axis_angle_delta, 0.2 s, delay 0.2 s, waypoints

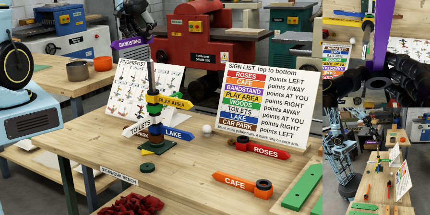R 599 163 466, 31 16 -94, -38 92 3, 34, tips 0 -26 174, 30 17 176, 0 32 178, -30 26 177. Base. Camera -79 -1100 711, 47 81 -36, 85 -53 -7

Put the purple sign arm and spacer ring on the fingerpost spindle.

position: -0.7 -3.2 -0.3; rotation: 0.88 -0.30 -0.38 5.1; gripper: 2.0; thumb: 0.0 2.2 -0.9; index: 0.0 -1.1 -0.4; middle: 0.0 -1.9 -0.6; ring: 0.0 -0.8 -0.2
base: 0.0 0.0 0.0
